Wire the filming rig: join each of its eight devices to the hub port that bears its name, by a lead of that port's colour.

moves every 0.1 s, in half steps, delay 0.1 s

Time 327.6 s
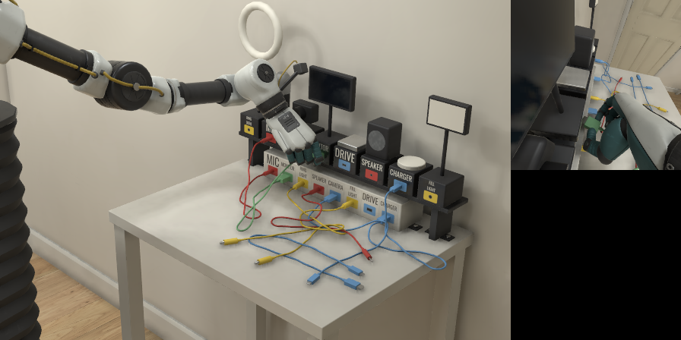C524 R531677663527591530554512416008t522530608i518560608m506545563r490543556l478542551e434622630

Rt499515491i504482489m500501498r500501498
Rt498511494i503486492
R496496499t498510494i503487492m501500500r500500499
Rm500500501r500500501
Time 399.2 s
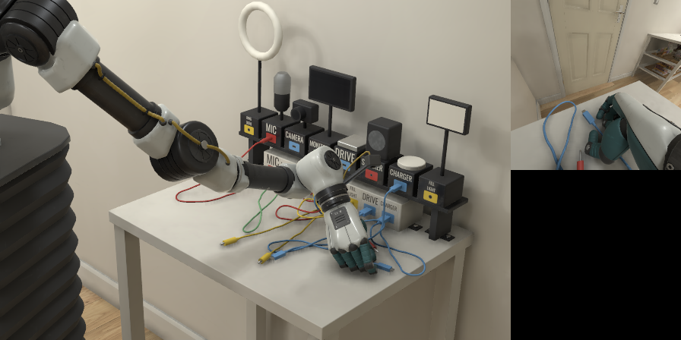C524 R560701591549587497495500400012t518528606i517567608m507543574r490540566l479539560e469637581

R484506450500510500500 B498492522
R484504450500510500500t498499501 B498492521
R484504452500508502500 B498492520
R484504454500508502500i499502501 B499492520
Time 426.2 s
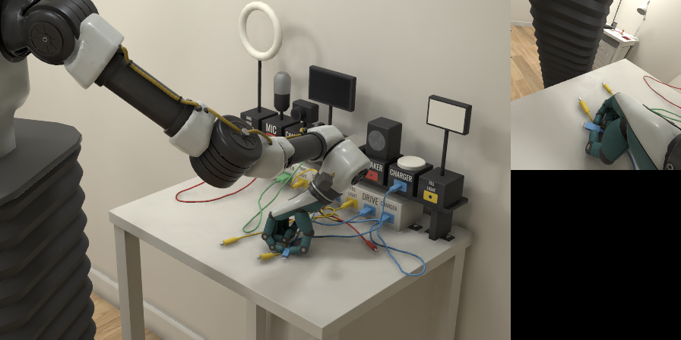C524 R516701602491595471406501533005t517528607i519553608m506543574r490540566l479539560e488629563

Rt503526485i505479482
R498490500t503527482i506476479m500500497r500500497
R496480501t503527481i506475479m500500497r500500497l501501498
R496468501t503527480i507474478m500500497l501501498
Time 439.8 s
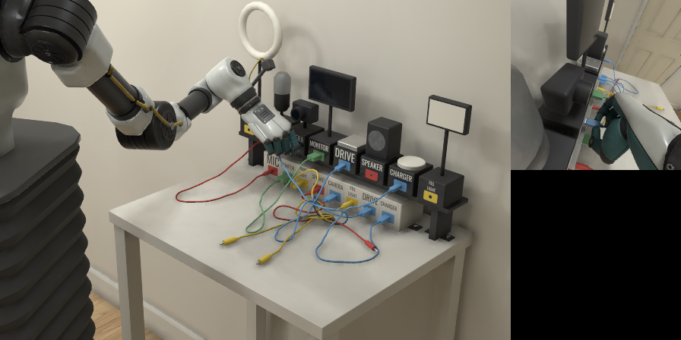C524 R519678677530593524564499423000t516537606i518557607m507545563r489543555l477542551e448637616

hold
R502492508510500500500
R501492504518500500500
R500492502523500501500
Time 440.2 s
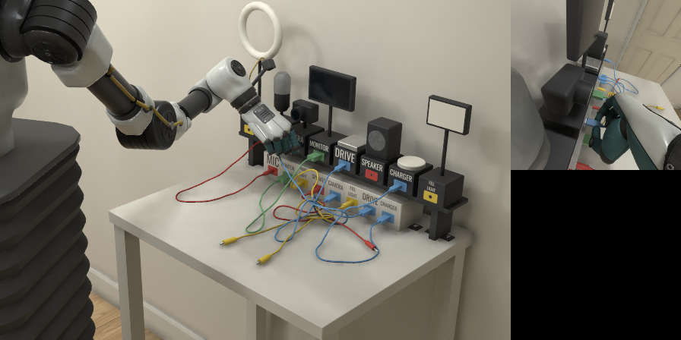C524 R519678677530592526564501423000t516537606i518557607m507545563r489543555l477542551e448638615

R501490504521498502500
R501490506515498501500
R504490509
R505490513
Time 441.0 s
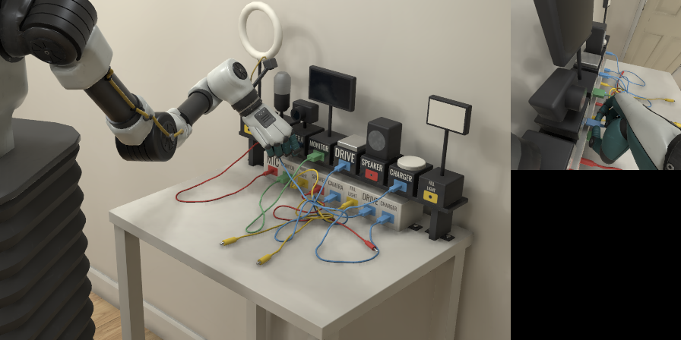C524 R519678678528588538564512424000t516537605i518558608m507545563r489543555l477542551e449641611

R505488513
R505486513
R505486515
hold
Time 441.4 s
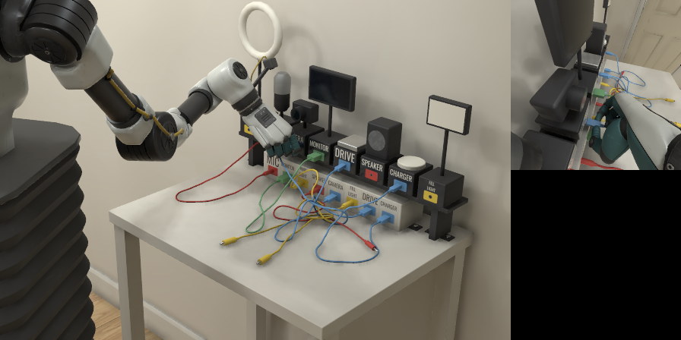C524 R519678678528588538564512424000t516537605i518558608m507545563r489543555l477542551e449641611

R508486517t505524483i506476482
hold
R507488515
hold
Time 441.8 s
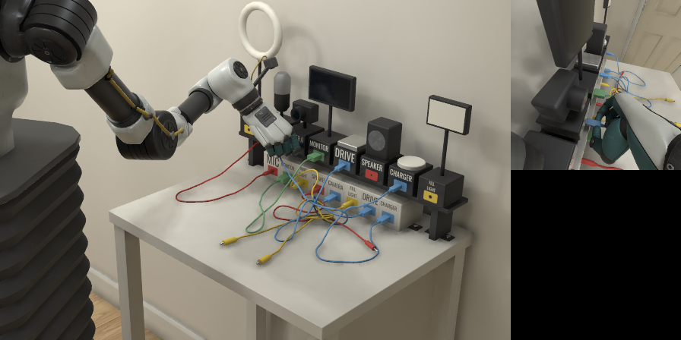C524 R520678678528588537563512424000t515537605i518558608m507545563r489543555l477542551e449641611

hold
R504488518
hold
R506488517
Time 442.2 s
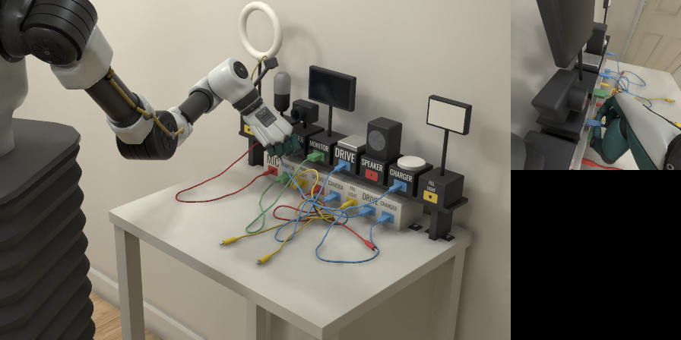C524 R520678678528588537563512424000t515538605i518558608m507545563r489543555l477542551e449641611

R507488513
R505488513
R503488514
hold
hold
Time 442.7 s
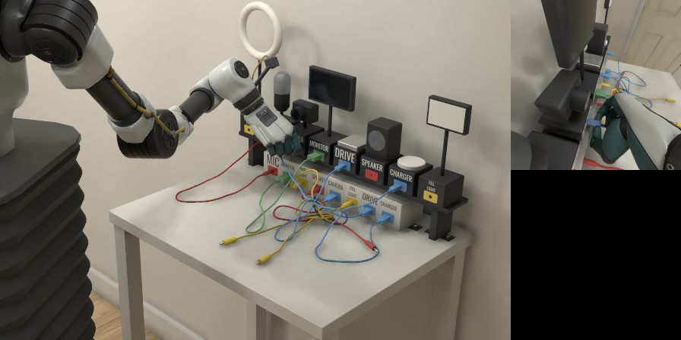C524 R520678679528588538563512424000t515538605i518558608m507545563r489543555l477542551e449640612

R501492506t506521486i505477484r500500501
R498496500502500500500t505510495i503488492m500499505r500498504l501500501
R498496500t503498500i500501498m500499506r501497508l501499504
R498494500500500500500t502492502i498507499m500498509r500498505l501498505
R498482498t500490503i495507499m499499508r500499503
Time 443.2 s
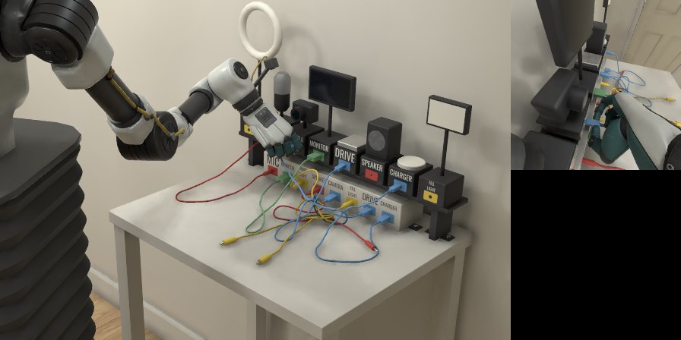C524 R520678678528588538563513423000t518537605i522559608m507544567r490541559l478541552e449641611

R488478490498498498500t500491503i497506500r500500502
R475478477495494495500t500497500i499502501l500500502
R464482465492490491500t500501499r500500502
R459484457489484488500i500499500r500500502
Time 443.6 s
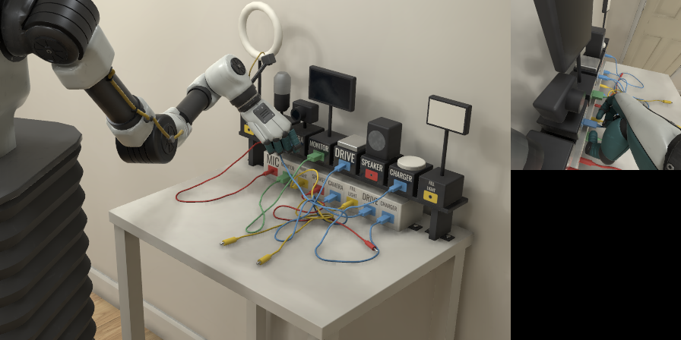C524 R518675676529588537565511425013t517527608i517566608m506543574r490540563l478540556e448643609

R459484457489480488500r500500502l501500502
R466486462493476493500r500500502
R473488469494474499500i500499500
R478488472494472501500
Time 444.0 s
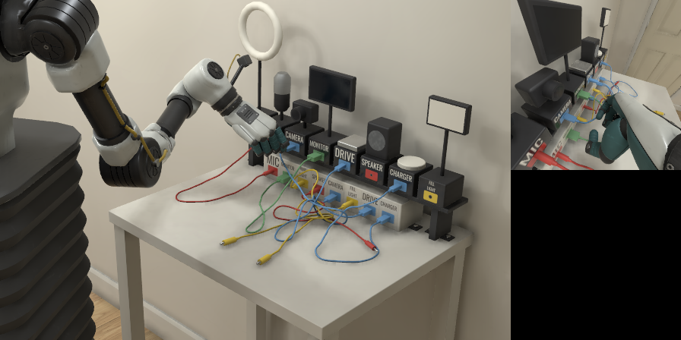C524 R510672668530589535575501434011t518529607i517566608m506543575r490540566l479540559e442651598

R478490474496472503500
R478490474496474503500
R479490476496476503500
R484490481496480501500
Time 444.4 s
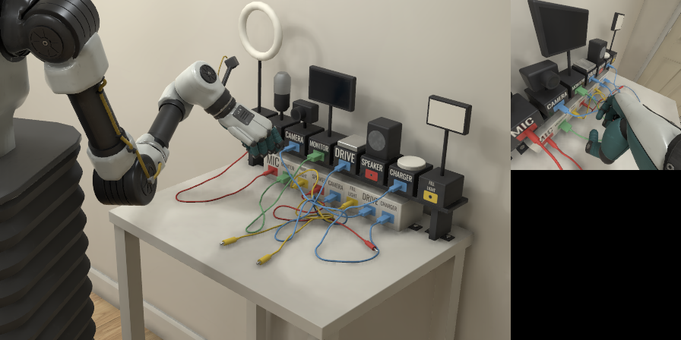C524 R505671662521590537587500451010t518529607i517565608m506543575r490540566l479540559e441655588

R487492486498484500500
R493494493498490500500
hold
R498498500500500500500
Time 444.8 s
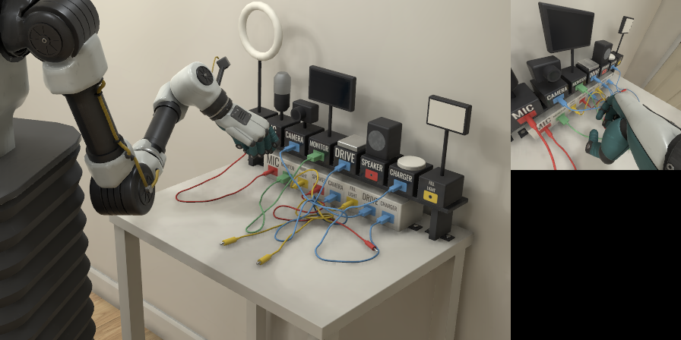C524 R503669659516591538592500461010t518529607i517565608m506543575r490540566l479540559e441656582

hold
hold
B497495497
B493486492
B488477486
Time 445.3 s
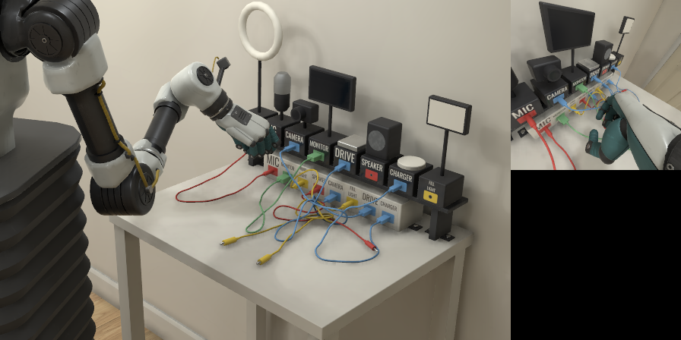C524 R503670659516591538592500461010t518529607i517565608m506543575r490540566l479540559e441656582

B485471483
B483468481
B483469481
B485473483
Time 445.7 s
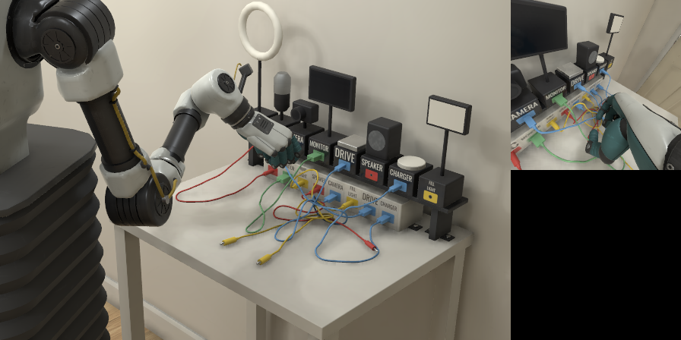C524 R517670643518591537590500457010t518529607i517565608m506543575r490540566l479540559e451656570

B489480487
R491494506 B494489493
hold
hold
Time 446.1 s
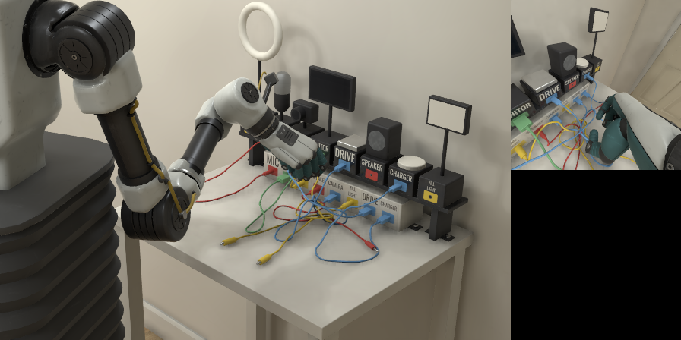C524 R527669630519591537588500453010t518529607i517565608m506543575r490540566l479540559e458656560

hold
hold
hold
hold
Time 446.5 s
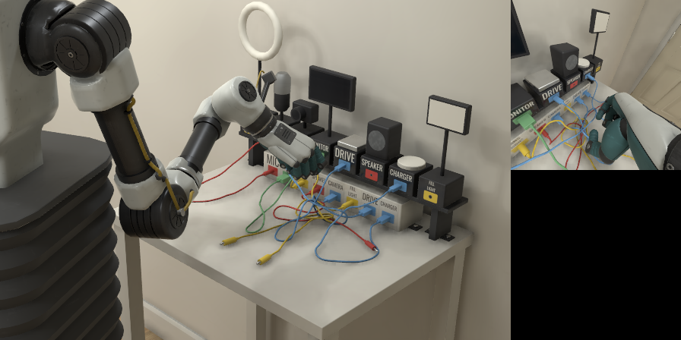C524 R526669632519591536588500453010t518529607i517565608m506543575r490540566l479540559e458656560

hold
hold
hold
hold
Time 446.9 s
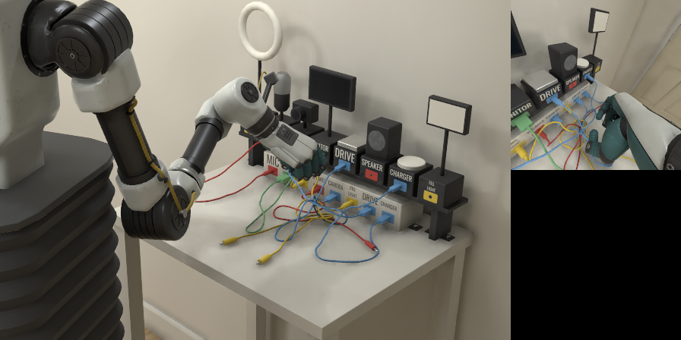C524 R527670631519591536588500453010t518529607i517565608m506543575r490540566l479540559e458656560

R506498491500494500500
R515500483500486500500
R521502473498480500500
R526502466498474500500
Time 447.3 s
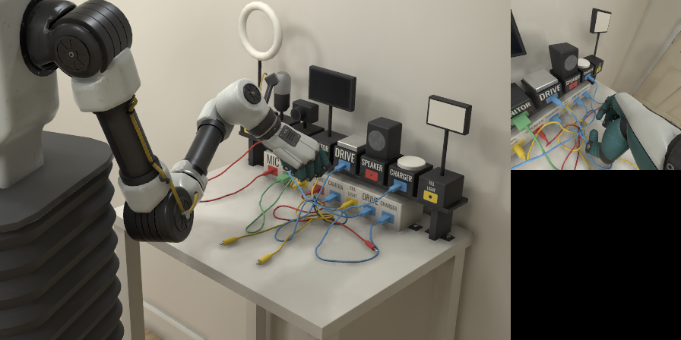C524 R528670629517591537591500458010t518529607i517565608m506543575r490540566l479540559e461656556

R533504461498470500500
R534502458498468500500
R536502456498466500500
R538502455498464500500
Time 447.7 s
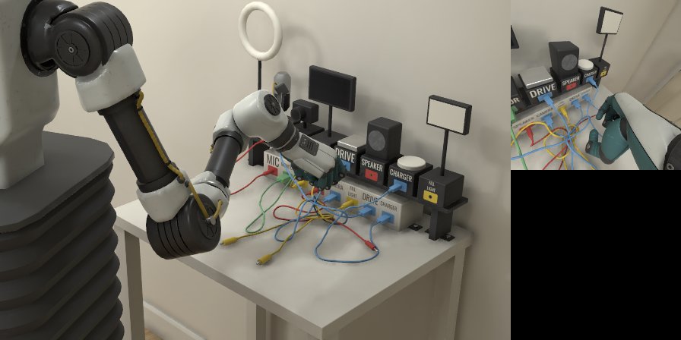C524 R535671622509592538597500477010t518529607i517565608m506543575r490540566l479540559e474652538

R538504457498464498500
R537504460498466498500
R533504463498468500500
R532504467498472500500
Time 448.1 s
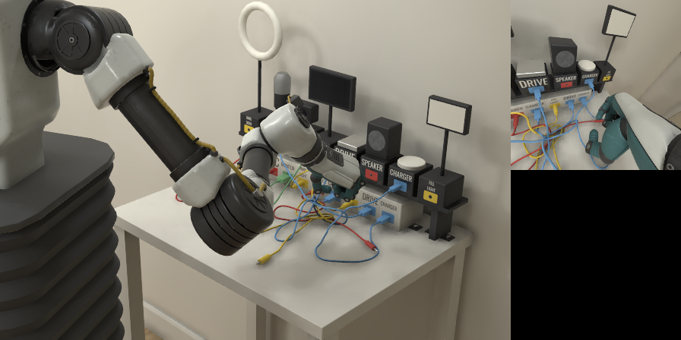C524 R543673612500593538600499503010t518529607i517565608m506543575r490540566l479540559e495631515

R531510473498472498500
R532522479496470499500
R535532483496470501500
R538542484498472500500
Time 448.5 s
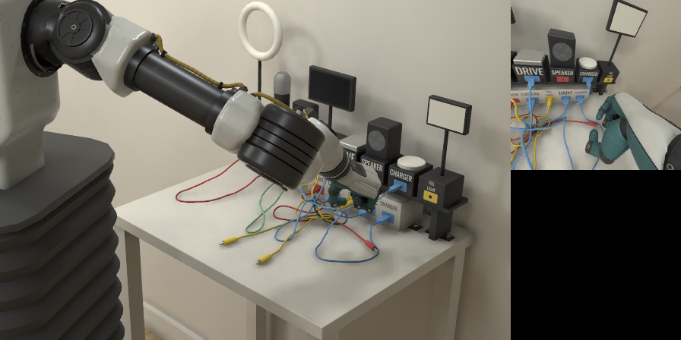C524 R549676606492594534597499525010t518529607i517565608m506543575r490540566l479540559e510603509

R537546490500476498500
R533548499500480498500
R528546508500486498500
R522540516
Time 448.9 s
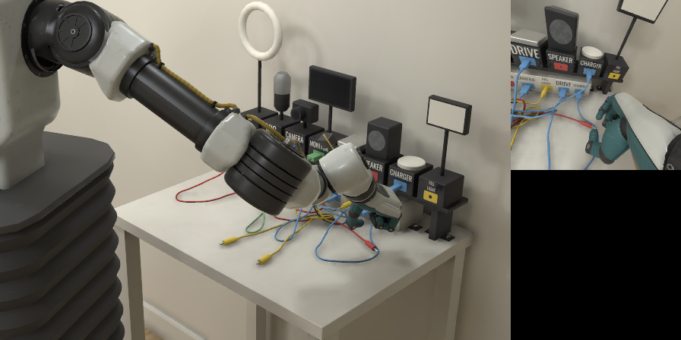C524 R558687603485594532591500542010t518529607i517565608m506543575r490540566l479540559e504616510

R513526514
R504510507
hold
hold
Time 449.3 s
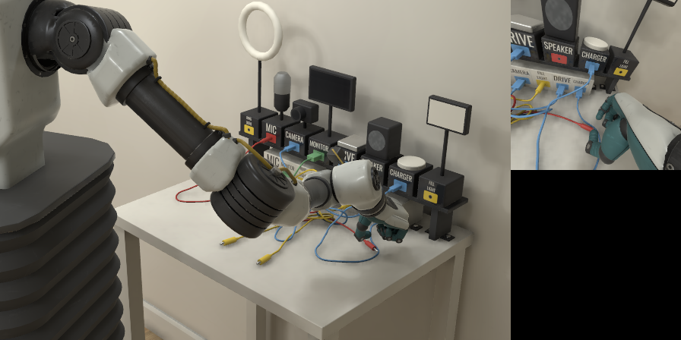C524 R561693606485594531590500544010t518529607i517565608m506543575r490540566l479540559e499626516

hold
R490510510496500499500
R484524520493500497500
R486528519493500497500
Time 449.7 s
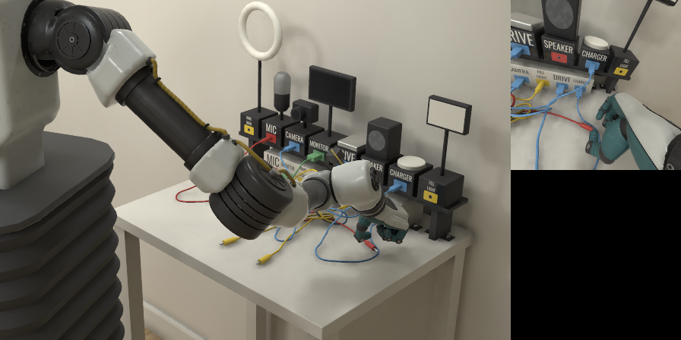C524 R560694606485594530590500544010t518529607i517565608m506543575r490540566l479540559e498628517

R490524510
R488516500
R480506494
R477498488
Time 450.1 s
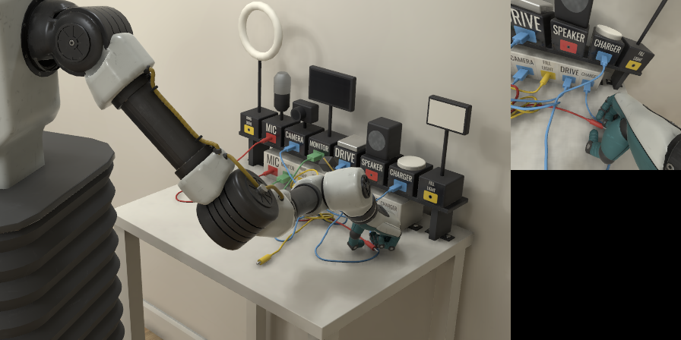C524 R558700608486595527590500544010t518529607i517565608m506543575r490540566l479540559e494635522

R478498490
R489504494
R498510502
R503508504
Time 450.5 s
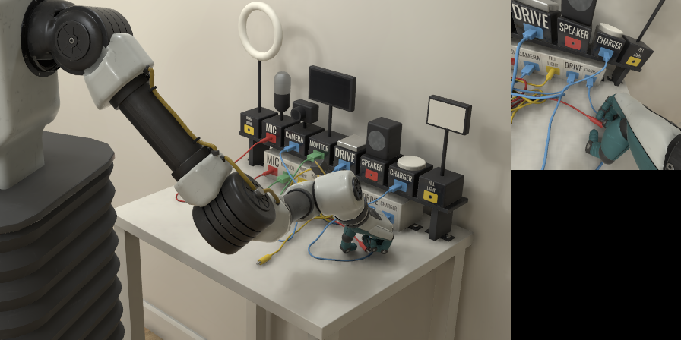C524 R554701606487595527590500544010t518529607i517565608m506543575r490540566l479540559e493634518

hold
hold
hold
Rt500505500i501495500
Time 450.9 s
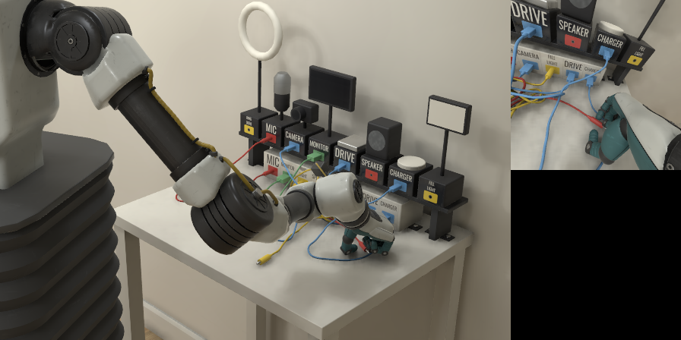C524 R555701607487595527590500544010t518529606i518565608m506543574r490540566l479540559e493635519

hold
hold
Ri500495500
Ri500495500
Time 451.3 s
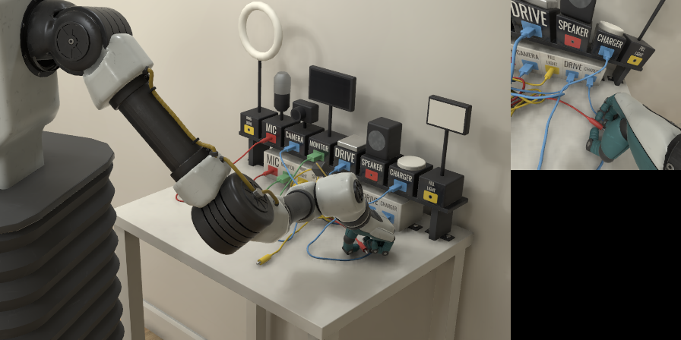C524 R555701607487595527590500544004t518533606i518561608m506543574r490540566l479540559e493635519

Rt499502500i500495500
Rt500503500i501495500
Rt500503500i500499500
Rt500502498i500496498m500500499r500500499
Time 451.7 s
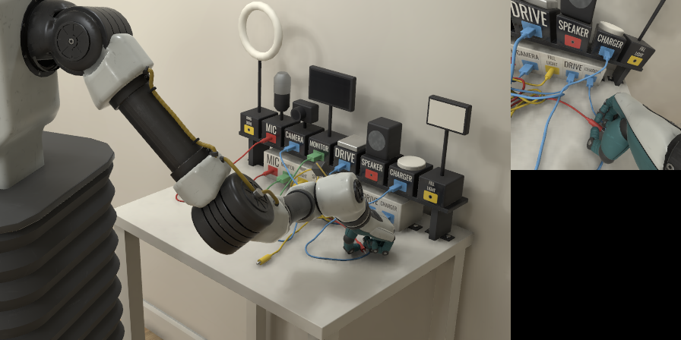C524 R555701607487595527590500544001t518535606i518557608m506543574r490540566l479540559e493635520

Rt501508496i502491495m500500497r500500497l500500498
Rt502512493i503487492
Rt502513493i503487492m500500497r500500497l501500497
R496498499m500500497r500500497
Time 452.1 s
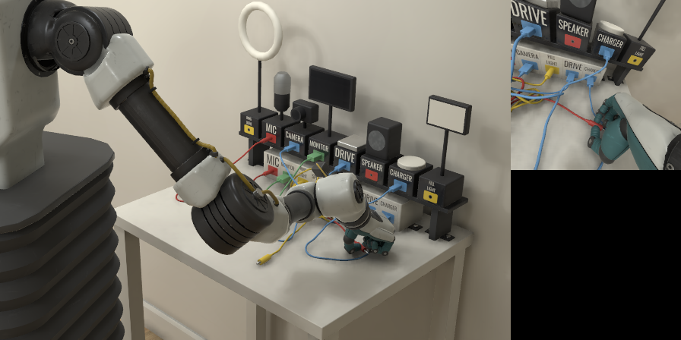C524 R555701607487595527590500544000t518536605i519555607m506543572r490540564l479540558e492635520

R495488497m500500497r500500497l501501498
R495480495500504500500i503487493m500500497r500500497l500500498
R490476492500510500500t501510495i502489494m500500497r500500497l500500498
R485478489500514500500t501506497i502493496m500500497l500500498
